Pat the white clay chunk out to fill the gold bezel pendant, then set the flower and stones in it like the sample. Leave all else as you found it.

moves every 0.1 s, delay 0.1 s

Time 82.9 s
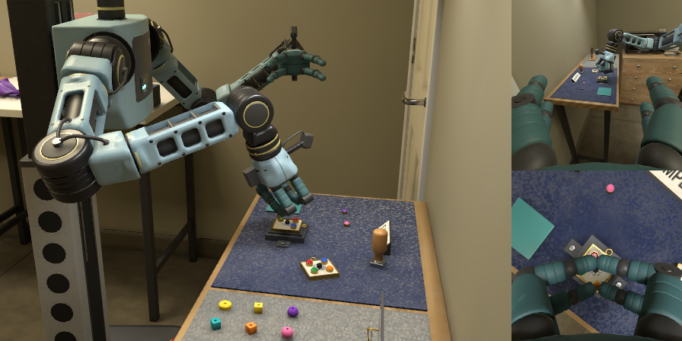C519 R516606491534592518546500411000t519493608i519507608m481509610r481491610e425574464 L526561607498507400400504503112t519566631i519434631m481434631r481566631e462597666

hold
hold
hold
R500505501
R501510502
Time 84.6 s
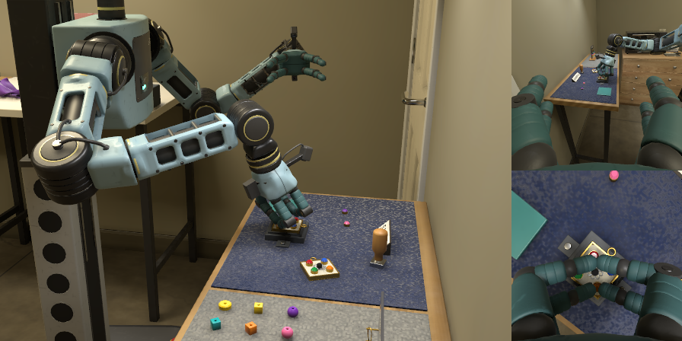C519 R516612491533593518547500412000t519493608i519507608m481509609r481491609e424575465 L526561607498507400400504503112t519566631i519434631m481434631r481566631e462597666

R499497501t500493501i500507501m500504500r500495500
R499496501t500493501i500507501m500505500r500494501
R499494500m500505501
R499491500i500503500m500503500
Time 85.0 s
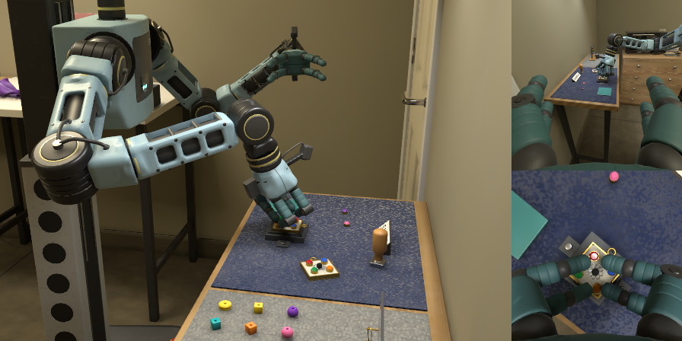C519 R516612491533593518547500412011t519486609i519513609m481513609r481487609e424575465 L526561607498507400400504503112t519566631i519434631m481434631r481566631e462597666

R499483500
R499476501
R499471501
R499471501
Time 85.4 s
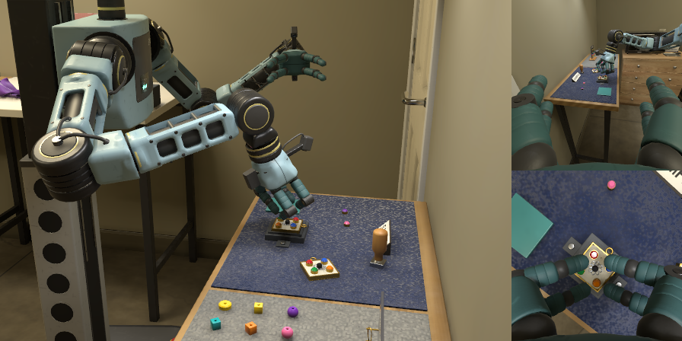C519 R516606491533593518547500412014t519485609i519515609m481515609r481485609e425574464 L526561607498507400400504503112t519566631i519434631m481434631r481566631e462597666

R499479501
hold
hold
R499498500
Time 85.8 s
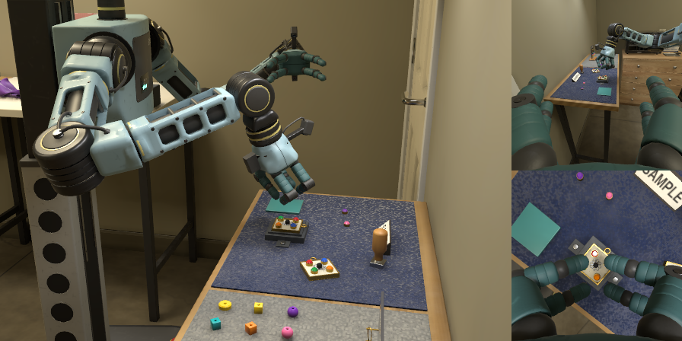C519 R516600491533593518547500412014t519485609i519515609m481515609r481485609e427571463 L526561607498507400400504503112t519566631i519434631m481434631r481566631e462597666

hold
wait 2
R495492488502503495500t500494500i500506500m500506500r500494500e489513505
R491485473505506490500t500485505i500515505m500515505r500485505
R486479458507508485500t500476516i500527520m500527520r500473519
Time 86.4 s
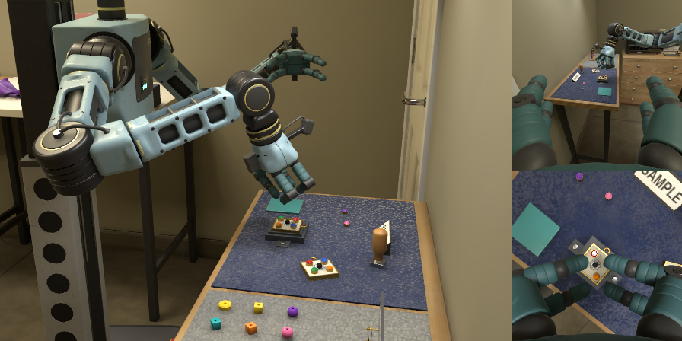C519 R516599490534592518547500412017t519483609i519516609m481516609r481484609e426571463 L526561607498507400400504503112t519566631i519434631m481434631r481566631e462597666

R483476449507510483500t500467520i500532521m500532521r500468520
R482477448507510483500t500464514i500538514m500538514r500462514
R483479453506510485500i500527505
R488486467504507489500m500515501r500484501
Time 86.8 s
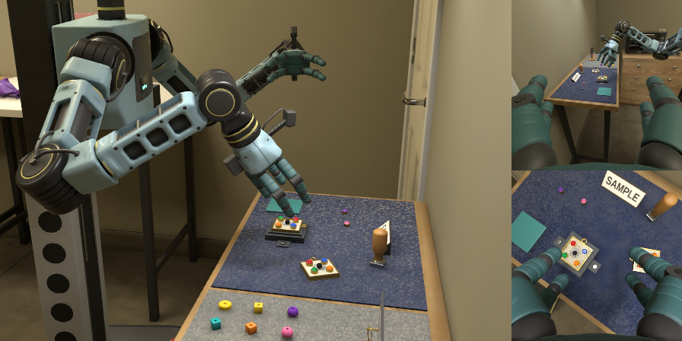C519 R512592476552583521538500408088t518446630i519551630m481551630r481450630e416582469 L526561607498507400400504503112t519566631i519434631m481434631r481566631e462597666

hold
hold
hold
hold
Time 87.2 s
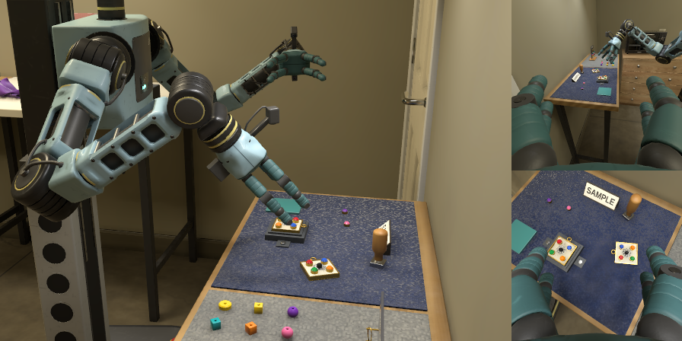C519 R510588468561577521533500405112t518434631i519566631m481566631r481434631e413586472 L526561607498507400400504503112t519566631i519434631m481434631r481566631e462597666

hold
hold
R499498501
hold
R499498502
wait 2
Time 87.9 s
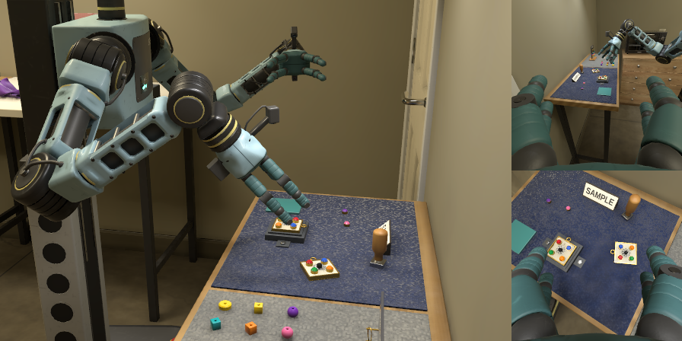C519 R510588468561577521532500405112t518434631i519566631m481566631r481434631e413586472 L526561607498507400400504503112t519566631i519434631m481434631r481566631e462597666

hold
hold
hold
hold
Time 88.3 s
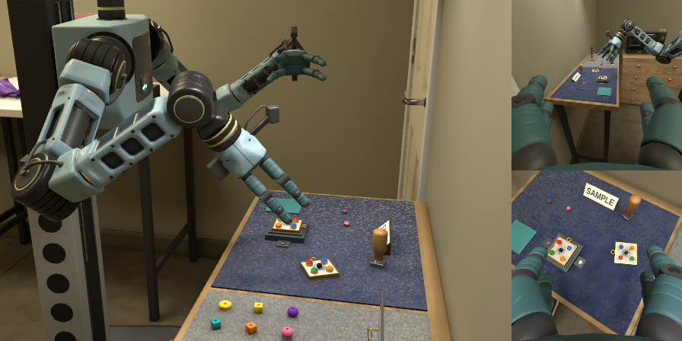C519 R510588468561577521532500405112t518434631i519566631m481566631r481434631e413586472 L526561607498507400400504503112t519566631i519434631m481434631r481566631e462597666

hold
hold
hold
hold
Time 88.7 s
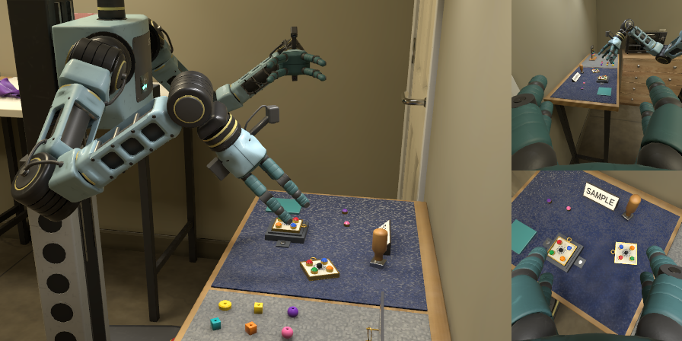C519 R510588468561577521532500405112t518434631i519566631m481566631r481434631e413586472 L526561607498507400400504503112t519566631i519434631m481434631r481566631e462597666

done
